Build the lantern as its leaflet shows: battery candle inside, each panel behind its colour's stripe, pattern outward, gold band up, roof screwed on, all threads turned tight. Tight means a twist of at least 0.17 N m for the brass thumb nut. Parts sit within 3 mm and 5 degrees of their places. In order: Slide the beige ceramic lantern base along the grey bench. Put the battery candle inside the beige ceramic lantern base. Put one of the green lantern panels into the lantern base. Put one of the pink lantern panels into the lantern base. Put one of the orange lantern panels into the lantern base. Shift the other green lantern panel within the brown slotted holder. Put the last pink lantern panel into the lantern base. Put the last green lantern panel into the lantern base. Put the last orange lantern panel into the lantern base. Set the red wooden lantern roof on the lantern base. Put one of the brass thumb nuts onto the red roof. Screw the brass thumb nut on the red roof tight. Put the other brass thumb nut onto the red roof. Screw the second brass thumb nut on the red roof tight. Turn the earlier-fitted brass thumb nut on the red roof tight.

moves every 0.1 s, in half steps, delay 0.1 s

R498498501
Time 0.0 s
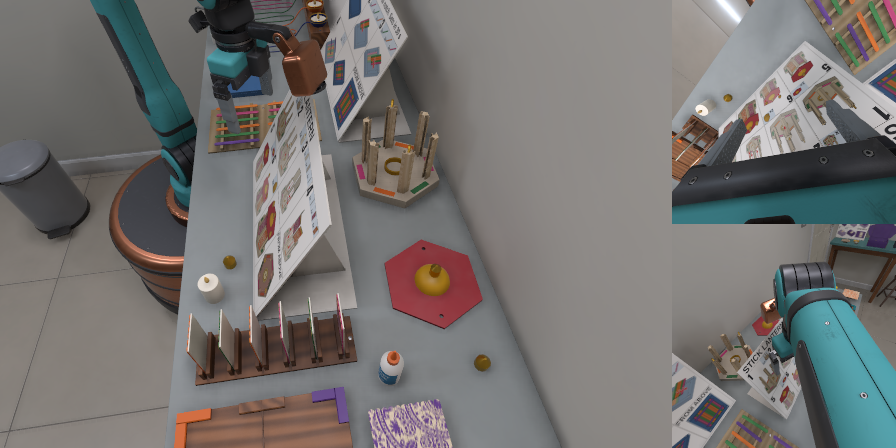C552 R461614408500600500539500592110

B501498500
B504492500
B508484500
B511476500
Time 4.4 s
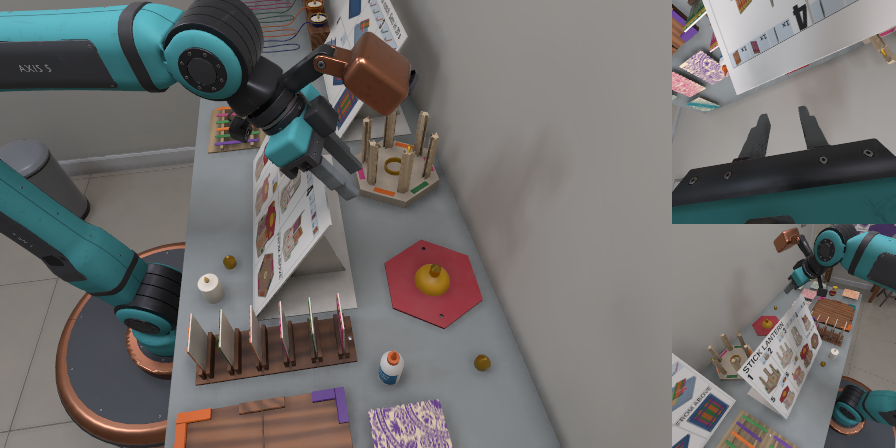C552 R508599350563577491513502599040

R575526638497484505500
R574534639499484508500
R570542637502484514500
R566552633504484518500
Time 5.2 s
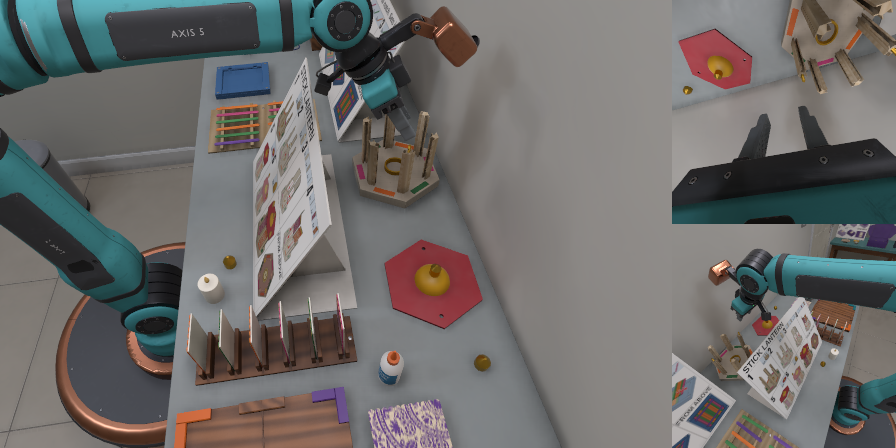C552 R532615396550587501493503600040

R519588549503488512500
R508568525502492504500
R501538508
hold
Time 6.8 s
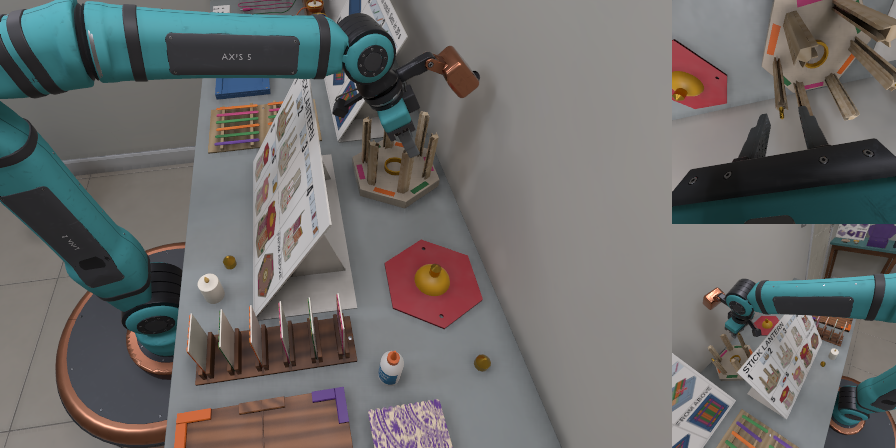C552 R536635404544590506486500599040

R498556498
R498550498
R498530500
hold
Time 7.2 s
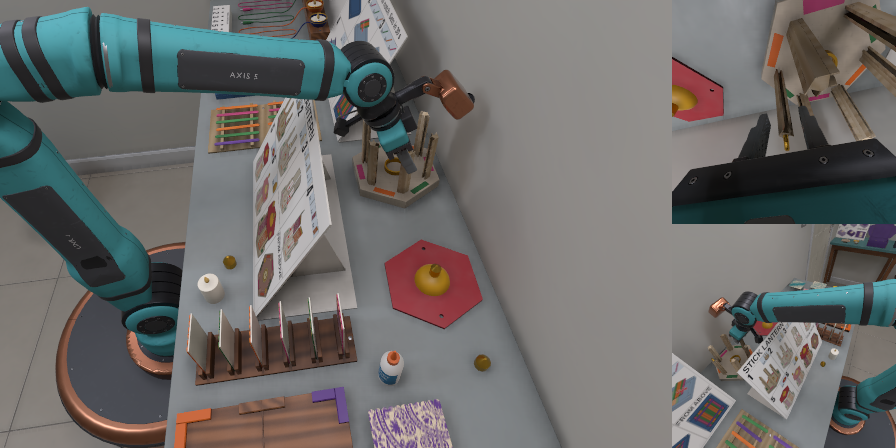C552 R536645404543590507486500599040

hold
hold
R498496498500500500460
hold
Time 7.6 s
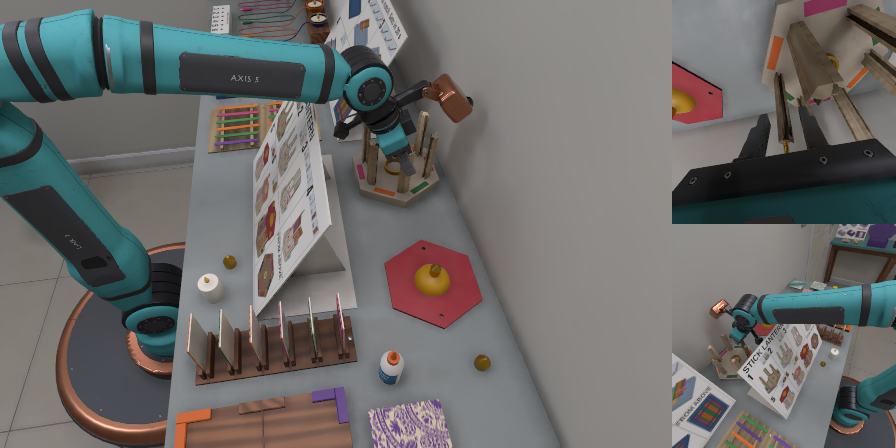C552 R536646404544590507486500599036

hold
hold
R498498500500500500500
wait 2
R494498485
R489498473
R483498458
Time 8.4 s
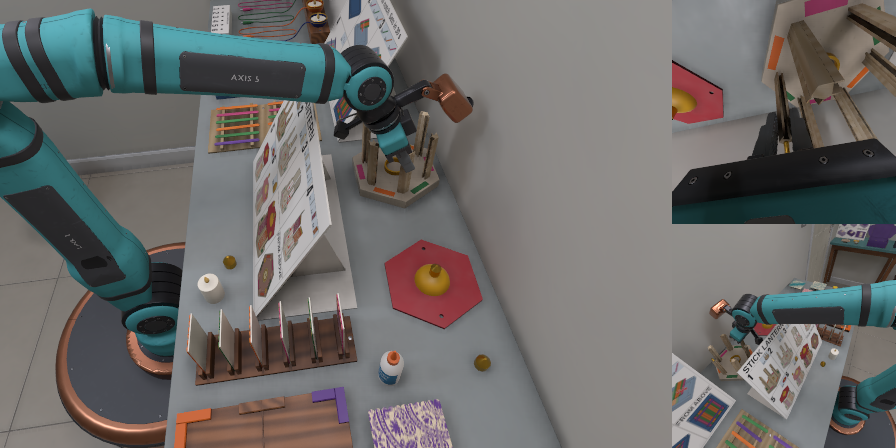C552 R536646404543590506486500599017

R481498452
R483498456
R483498456
R487498470
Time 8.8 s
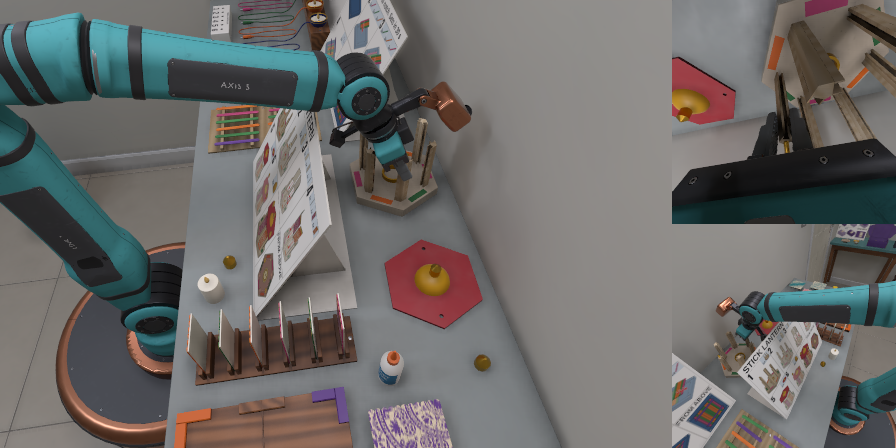C552 R534646397543590506486500599017

hold
hold
hold
R497498494500498500523
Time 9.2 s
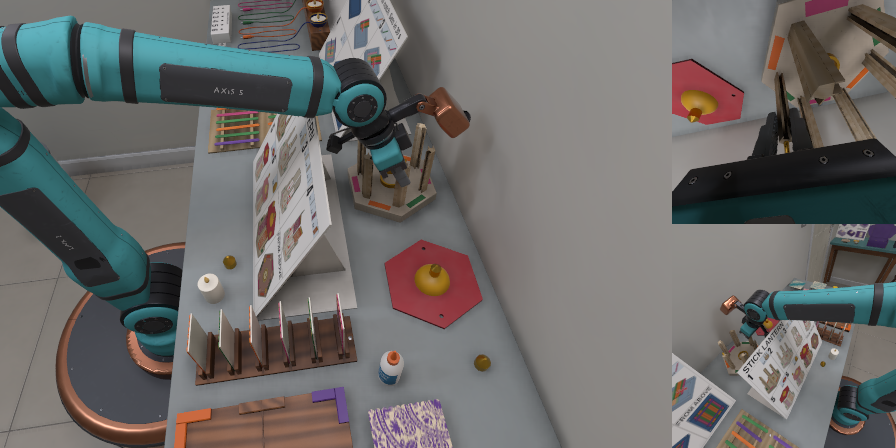C552 R533646394543590506487500599017

hold
R496496498
hold
hold
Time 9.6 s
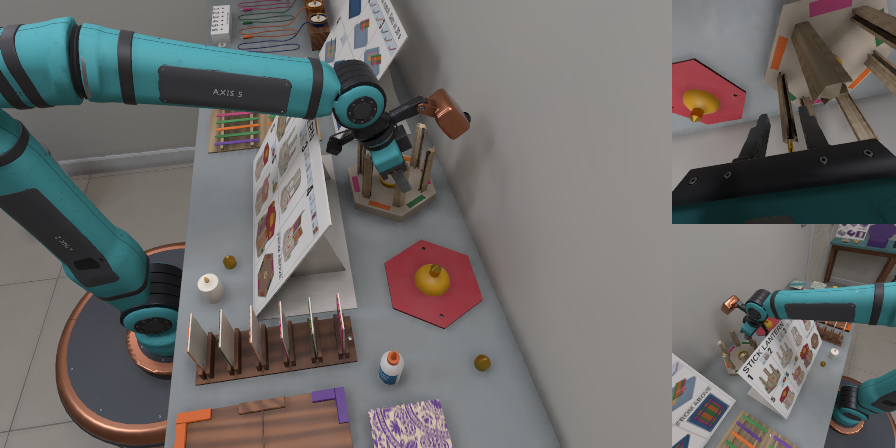C552 R533646393543590506486500599040

R498498500
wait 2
R498472500500500500525
R498442500
R500414500500502500500
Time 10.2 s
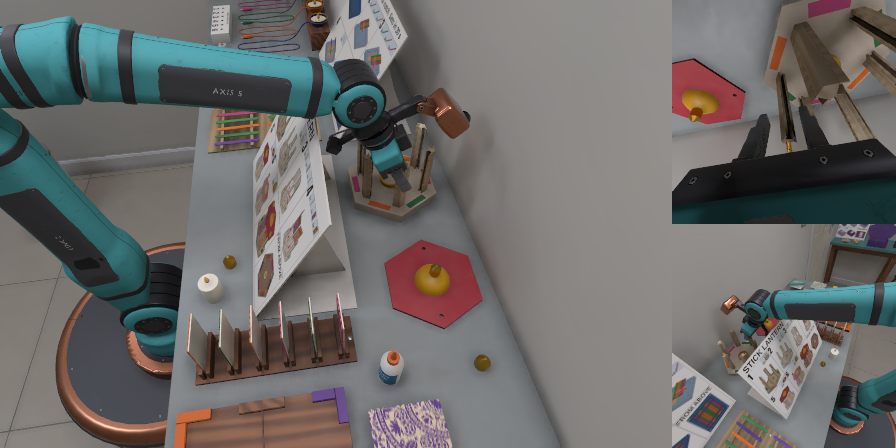C552 R533645393543590506486500599050

R500402498502506500500
R498386496504512500500
R491370489506518503500
R472362480506528500500
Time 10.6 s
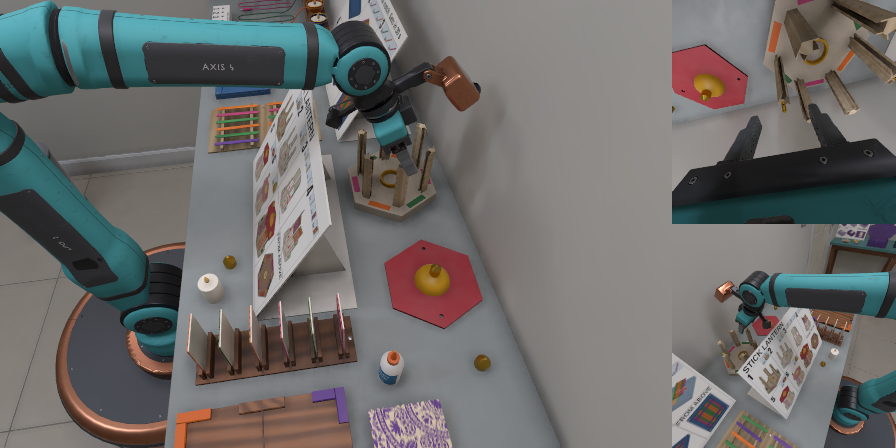C552 R533629393543590506489499599065

R452366469510536501500
R430382457512544500500
R415400446514548499500
R400430438514550498500
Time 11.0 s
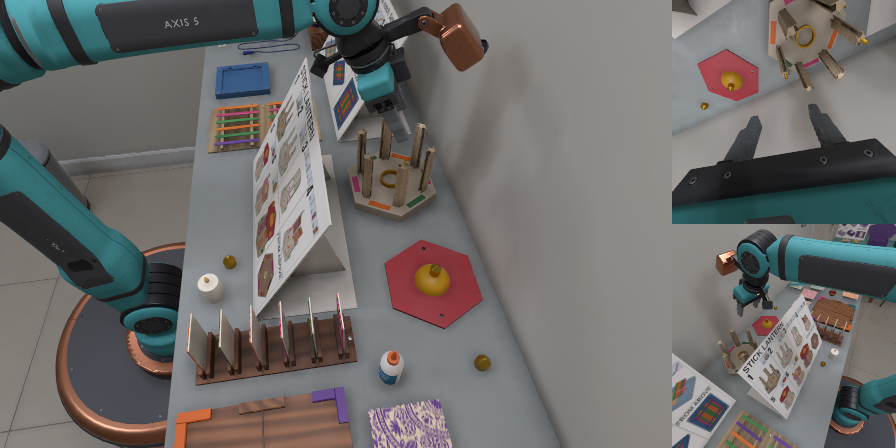C552 R526605388543590502510493599065

R388454431514550497500
R377482427513544496500
R371502424509536496500
R367520425505522496500
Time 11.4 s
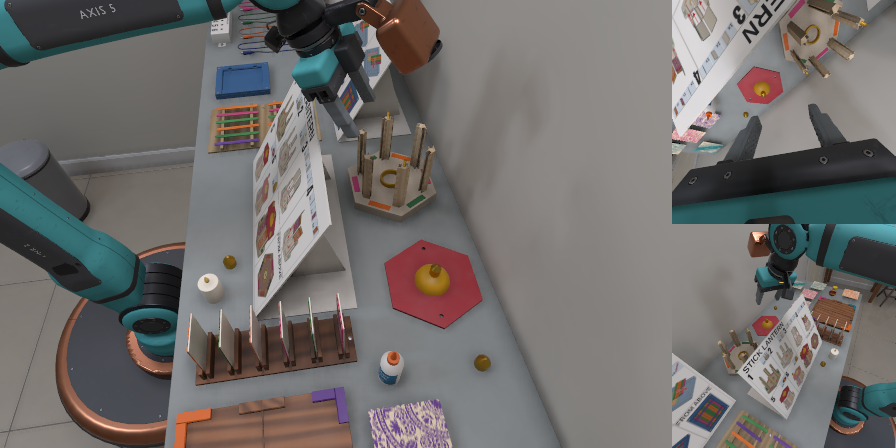C552 R507595376545589497539484591065

R364534426
R364548430501502502500
R366558432500500507500
R369568437498500513500
